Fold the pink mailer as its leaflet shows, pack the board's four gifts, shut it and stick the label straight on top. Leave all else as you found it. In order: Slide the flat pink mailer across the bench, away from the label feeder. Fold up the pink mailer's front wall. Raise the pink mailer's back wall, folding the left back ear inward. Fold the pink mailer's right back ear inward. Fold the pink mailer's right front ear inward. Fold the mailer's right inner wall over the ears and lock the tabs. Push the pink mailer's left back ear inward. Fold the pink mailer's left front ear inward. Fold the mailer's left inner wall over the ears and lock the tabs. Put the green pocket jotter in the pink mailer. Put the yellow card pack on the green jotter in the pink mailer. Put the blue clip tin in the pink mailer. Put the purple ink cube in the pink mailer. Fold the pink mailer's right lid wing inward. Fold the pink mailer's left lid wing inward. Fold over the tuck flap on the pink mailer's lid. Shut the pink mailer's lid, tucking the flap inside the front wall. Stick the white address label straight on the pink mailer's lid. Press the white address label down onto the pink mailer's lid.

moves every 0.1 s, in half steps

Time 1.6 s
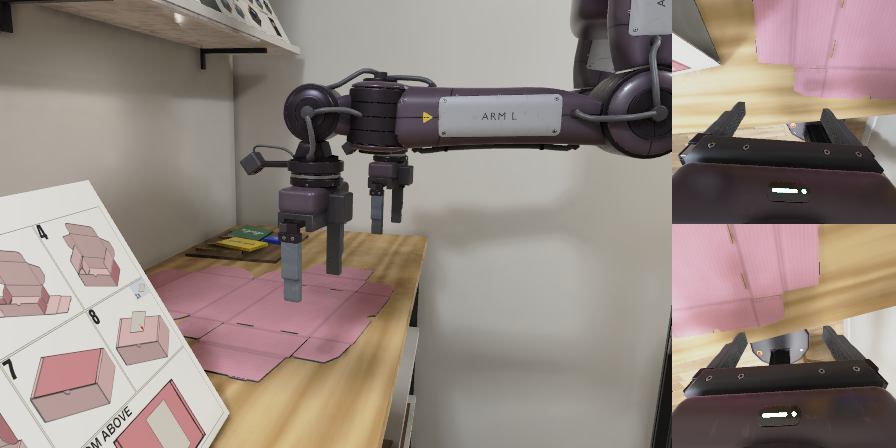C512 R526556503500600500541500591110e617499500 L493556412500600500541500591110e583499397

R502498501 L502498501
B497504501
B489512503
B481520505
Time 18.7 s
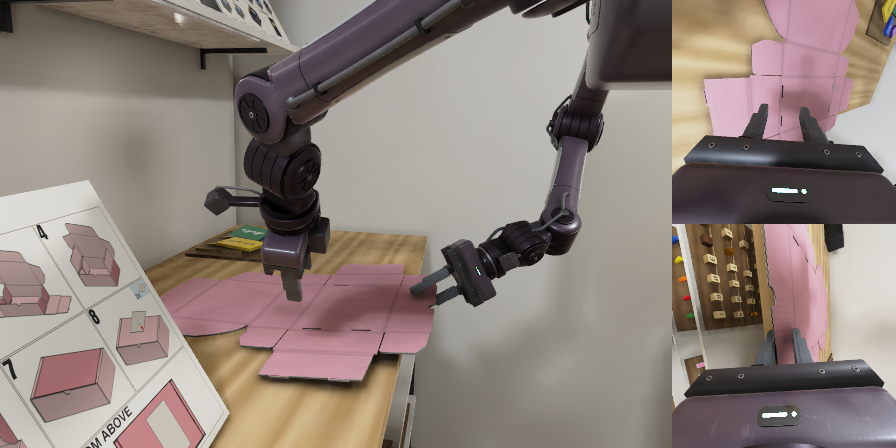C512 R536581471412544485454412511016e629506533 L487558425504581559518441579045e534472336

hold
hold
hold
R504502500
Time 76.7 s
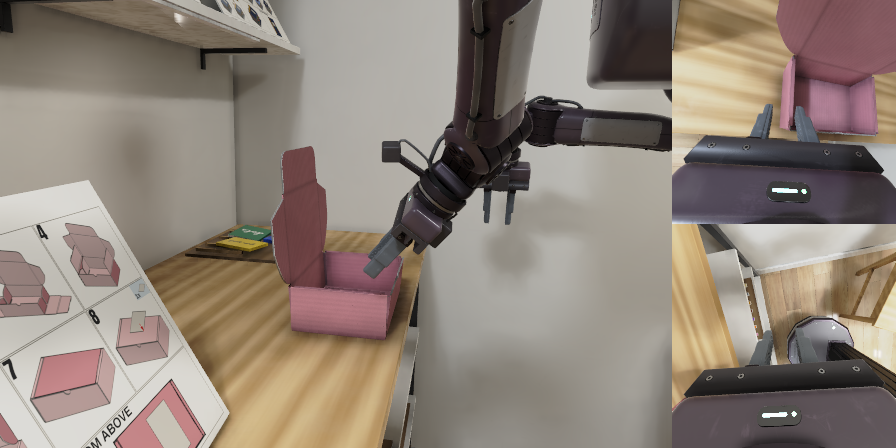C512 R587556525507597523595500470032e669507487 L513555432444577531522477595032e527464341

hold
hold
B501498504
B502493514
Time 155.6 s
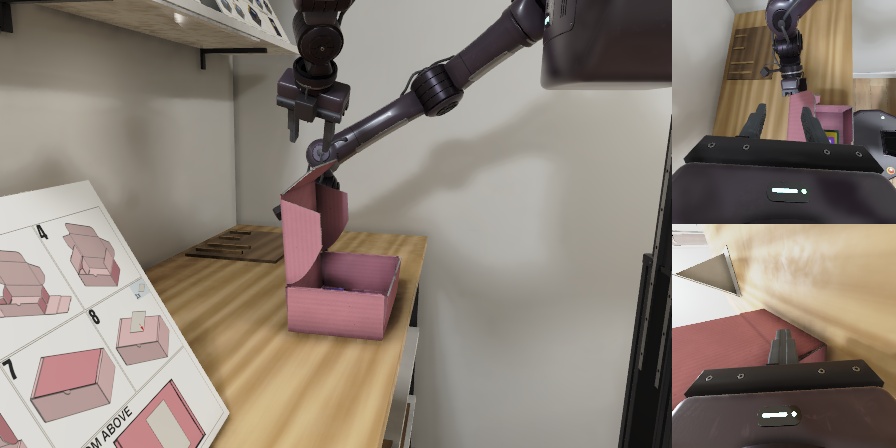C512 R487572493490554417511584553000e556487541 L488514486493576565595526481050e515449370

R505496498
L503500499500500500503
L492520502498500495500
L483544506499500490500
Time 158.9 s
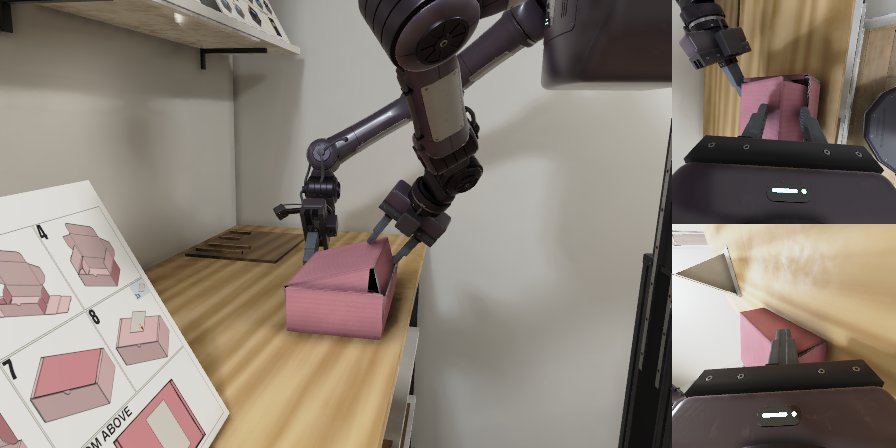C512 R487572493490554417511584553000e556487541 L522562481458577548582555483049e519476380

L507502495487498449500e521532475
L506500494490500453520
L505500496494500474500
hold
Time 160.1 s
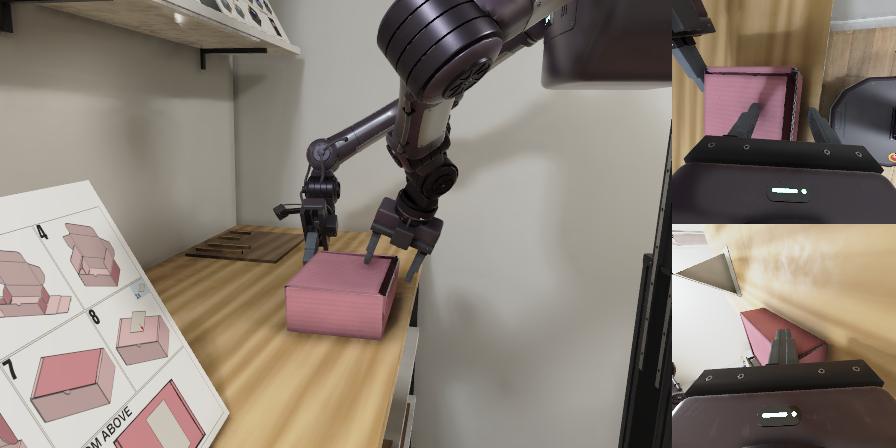C512 R487572493490554417511584553000e556487541 L524570480476587543592535481070e524484378

hold
L504508497
hold
hold
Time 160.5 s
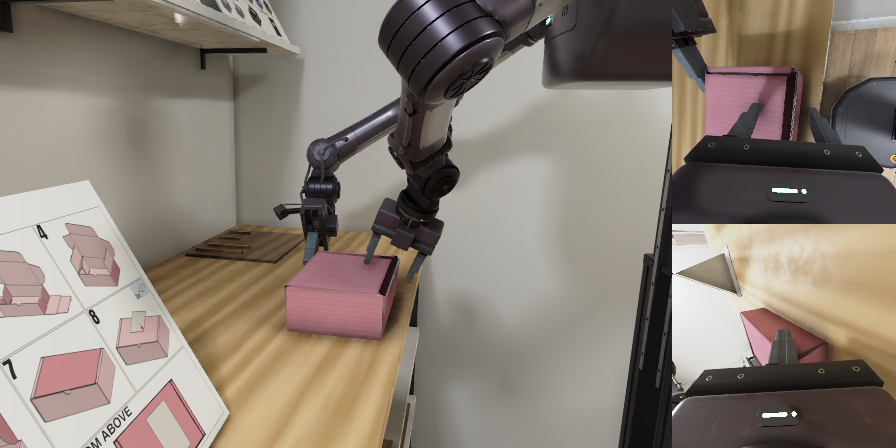C512 R487572493490554417511584553000e555487541 L524570480475587543592536481070e524484378

R498478515 L507496492
R498458533 L512480484
R509446542 L515452474
R523444540 L520432465e493472464
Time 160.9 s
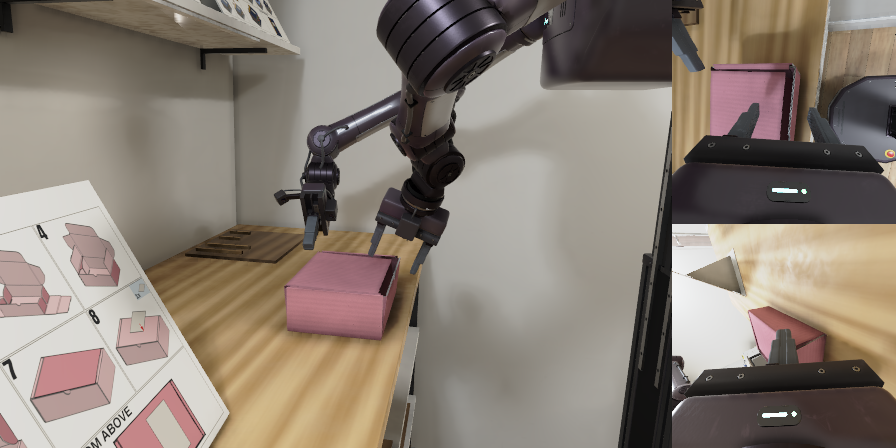C512 R487563501489555417511584554000e558484547 L526564476476587543592534481070e524482374

R528442541 L523424463e491468463
R525444537 L521430463e495472468
R515466522 L511456476
R506488506
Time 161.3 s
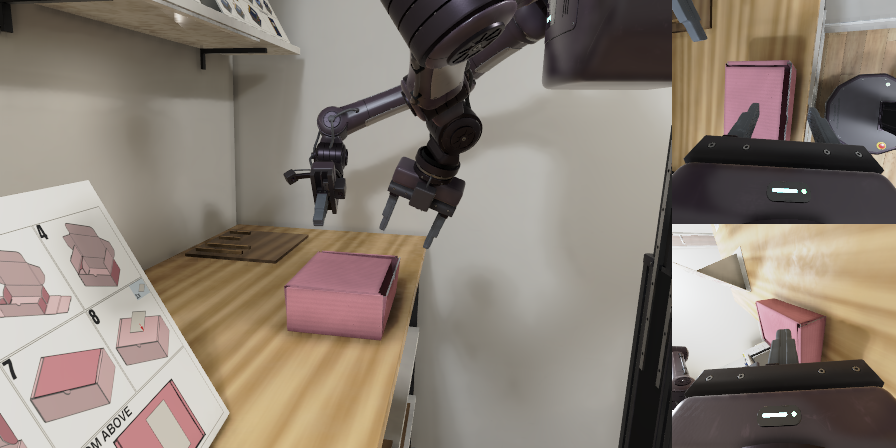C512 R492555508490555417511584554000e565479556 L530552470476587543592534481070e523477367

hold
hold
hold
hold
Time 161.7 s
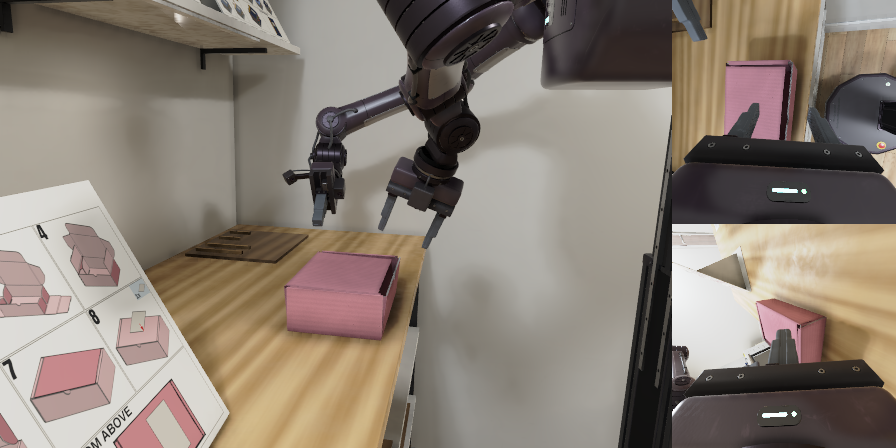C512 R491555508490554417511584553000e565479556 L529552470476587543592534481070e523477367

R506496497 L504498497
R506496494 L505498496
hold
hold
hold
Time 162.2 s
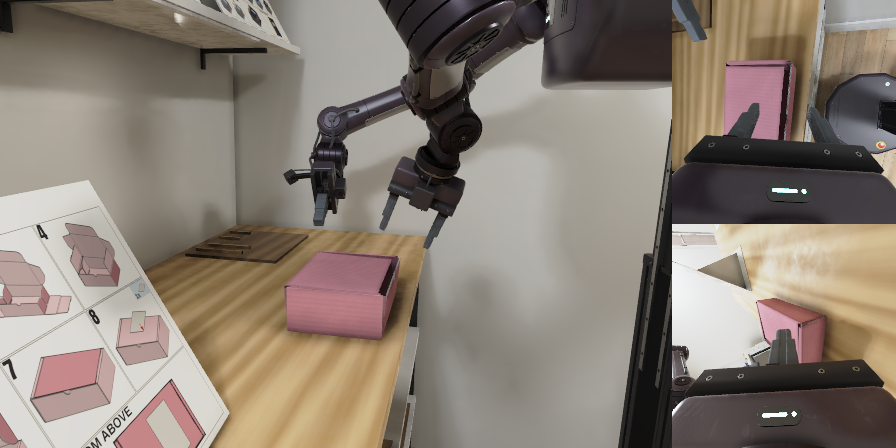C512 R492554507490554417511584553000e566479556 L530552470476587543592534481070e523477367

R503496495
R502498492500498504500
R498500487500496512500
R494500478499494518500
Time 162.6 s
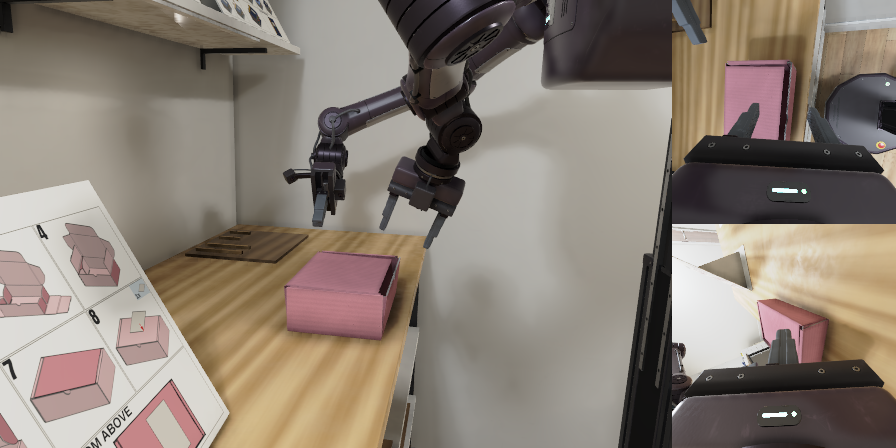C512 R491555505488554416505584553000e566480556 L530552470476587543592534481070e523477367

R489500471499490527500
R485500462499488534500e497520485
R479498456500486541500e501526482 L501498498
R476496452500486548500e503528483
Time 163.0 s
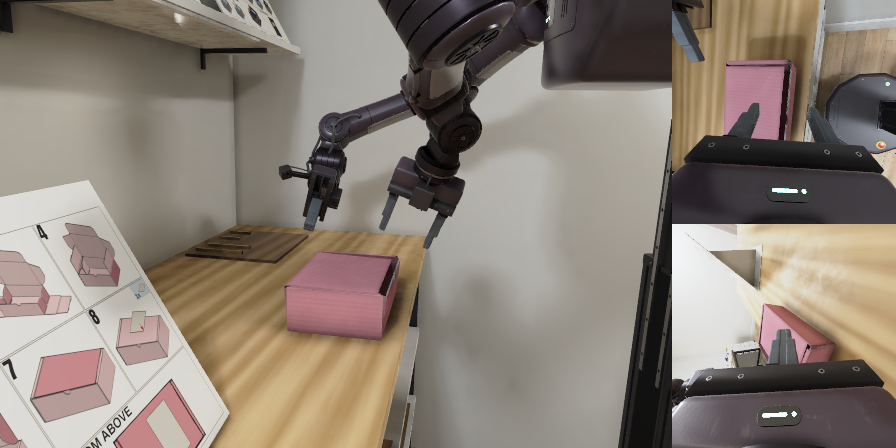C512 R486555497482549415476582552000e567484554 L530552470476587543592534481070e523477367

R473494450501486556500e505528482
R470492447503488561500e507530479
R466488446504490566500e511534476
R461482451507492570500e512534475
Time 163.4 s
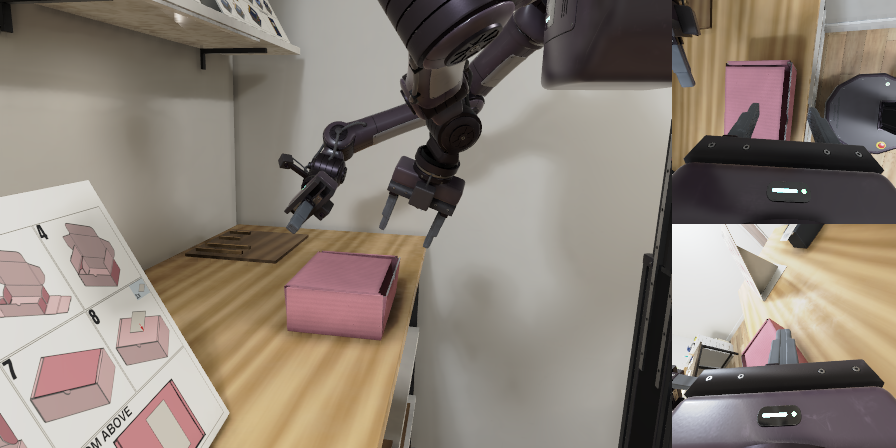C512 R479553486469539413437560549000e569490550 L530552470476587543592534481070e523477367

R458478456510496572500e517536473
R456474464515502575500e522538473
R456472476519508577500e526538473
R457468487522512576500e530538471
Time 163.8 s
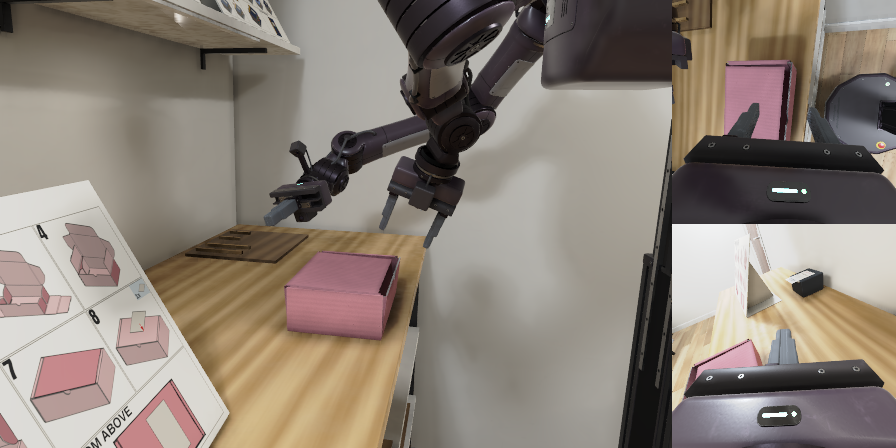C512 R469547480448526418417510555000e575498545 L530552470476587543592534481070e523477367

R458466502526516572500e531538469
R459468516531522568500e533536470
R462470531536528563500e535534469
R466474548540532559500e536532468
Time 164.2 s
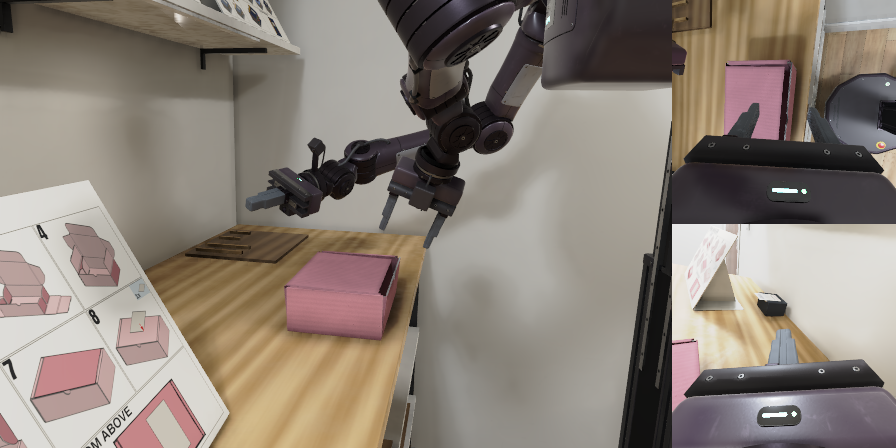C512 R459541485426512434436457564000e583506539 L530552470476587543592534481070e523477367

R475478562542534551500e538528469
R482482573545536543500e538526469
R490488584546538537500e538522469
R500494590548540529500e538520469
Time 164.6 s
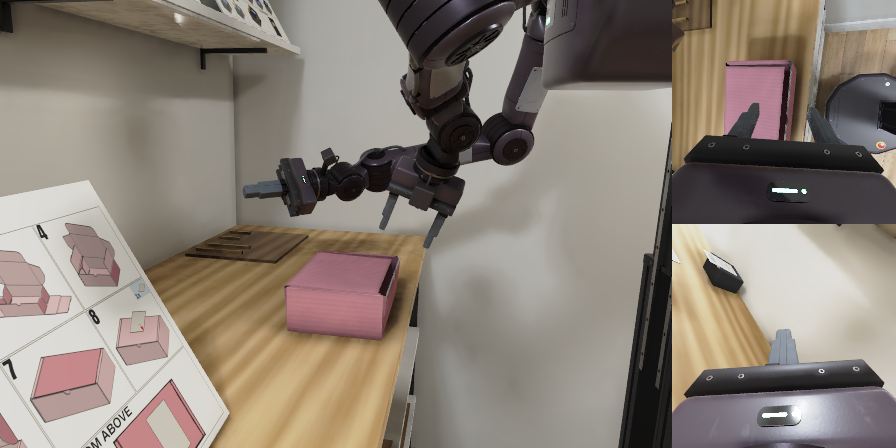C512 R456538502408505460472421554000e592512533 L530552470476587543592534481070e523477367

R508498592547538522500e537518470
R514502593544536515500e533514473
R521506590543534510500e532512476
R525506583540532506500e528510479
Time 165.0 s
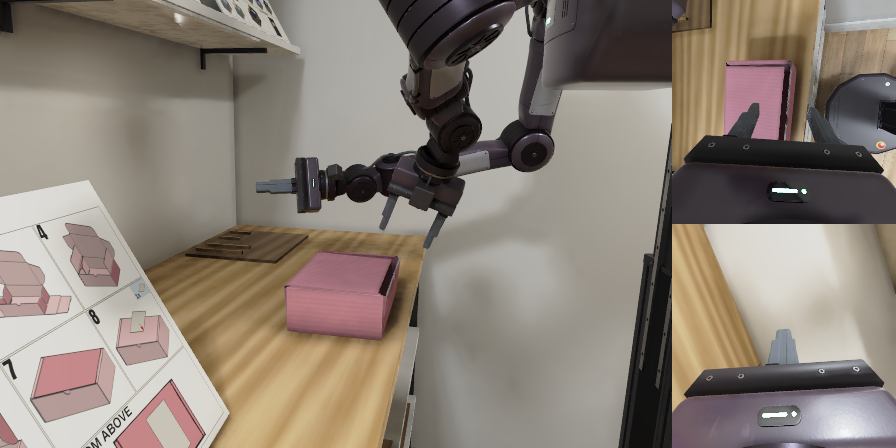C512 R459539522401504487493405529000e601515527 L530552470476587543592534481070e523477367

R527508575536528502500e524508481
R527506566531524499500e519504483
R524506555524520498500e515504485
R520504541517516498500e511504488
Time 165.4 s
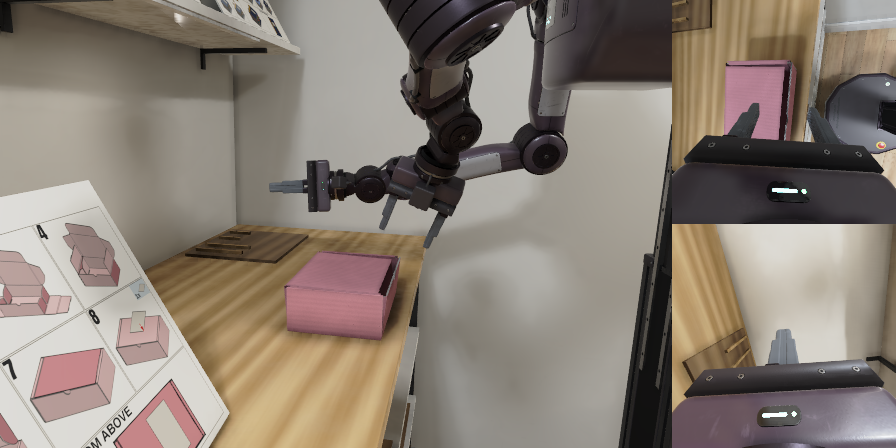C512 R464541536400506505495401509000e607516524 L530552470476587543592534481070e523477367

R517504528513512498500e507502492
R510500515507506499500e501500494
R504500505e497500496
Re496502500
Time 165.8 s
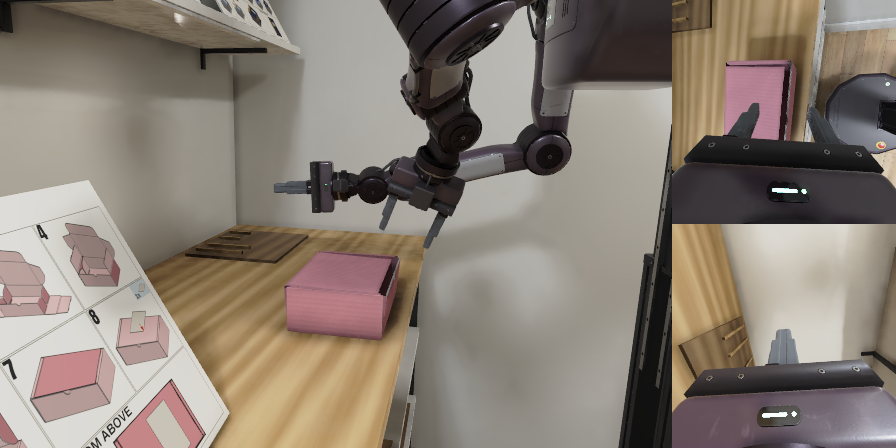C512 R466542540401506509494400505000e608516523 L530552470476587543592534481070e523477367

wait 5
R501498498
hold
hold
hold
B501503504
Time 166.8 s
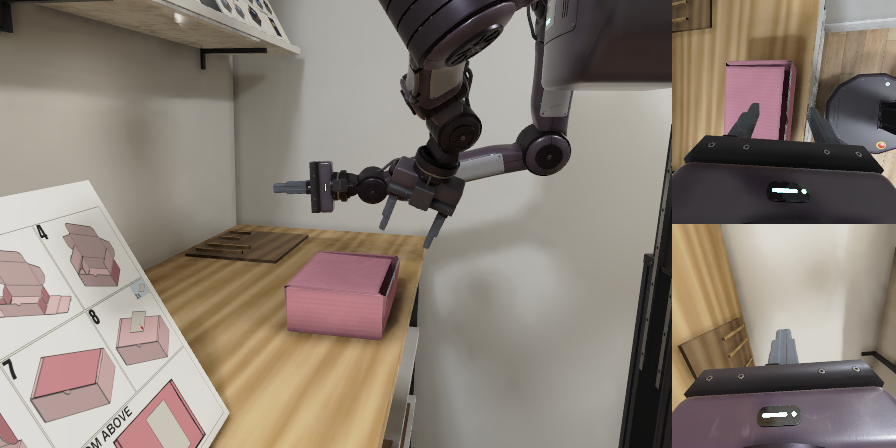C512 R466542540401506509494400505000e608516523 L530552470476587543592534481070e523477367

B505512515
B509525530
B513537545
B515547558
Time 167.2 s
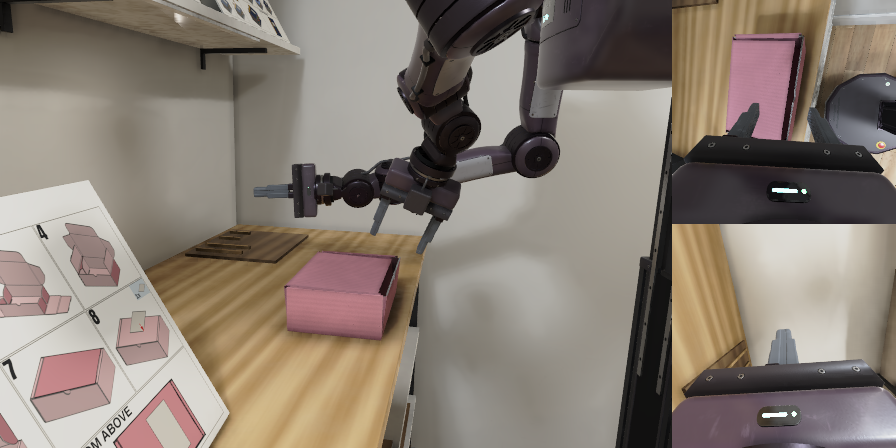C512 R454542519400506501494400505000e596516513 L523552455473587540593534489070e525477350

B517553565
B518556568
B518555568
B517551564
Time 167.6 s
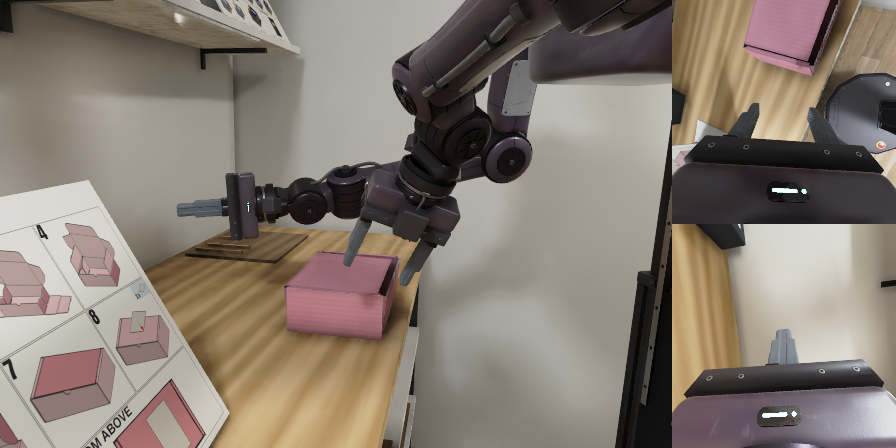C512 R431542460402506480493400503000e573516485 L512552412465587535594534508070e535477312

B514544555
B511534542
B508522528
B504509513
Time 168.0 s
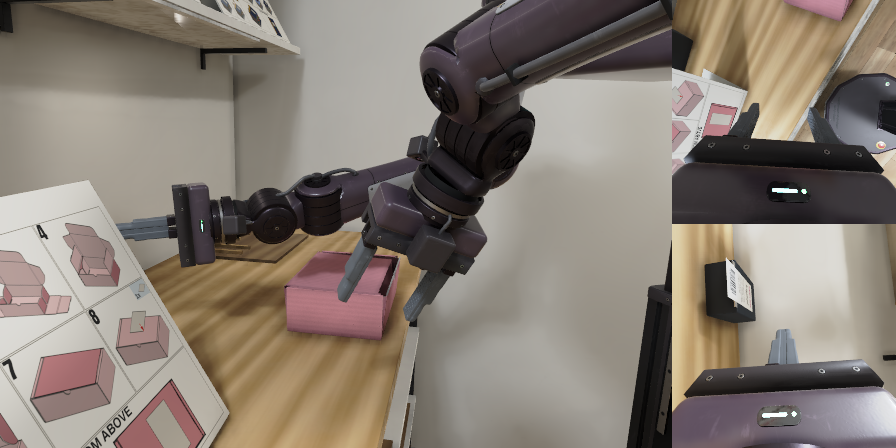C512 R424541420406506468493400501000e560516465 L511552383461587530592534521070e547477288

R500502512500500500500
hold
hold
hold
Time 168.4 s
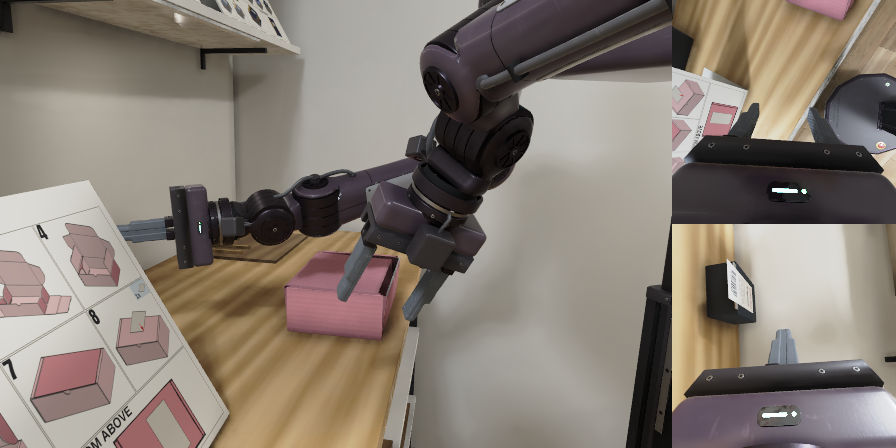C512 R423542422406506467493400502000e560516465 L510552385461587529592534521070e547477288

hold
hold
hold
hold
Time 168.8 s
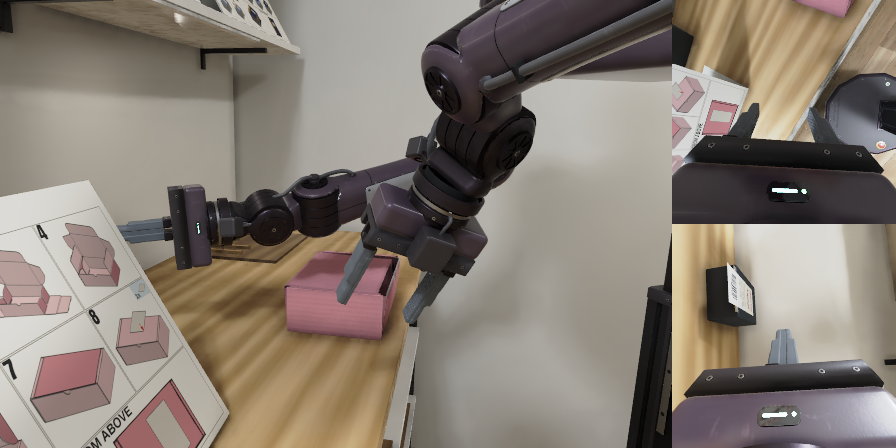C512 R423542420406506467493400501000e560516464 L510552383461587529592534521070e547477287

R504520484500500500524
R505542466
R504552456
R501550457
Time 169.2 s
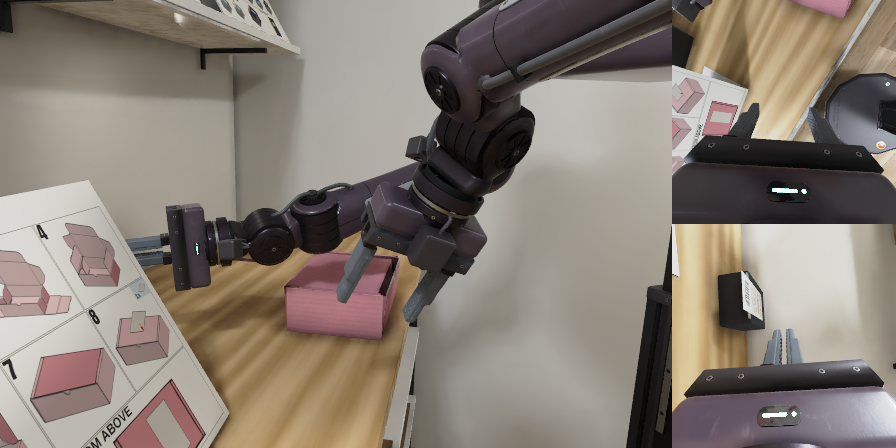C512 R424549415406506467493400501013e557518459 L510552384461587529592534521070e547477287

R495550460
R487548463
R476544466
R468542466
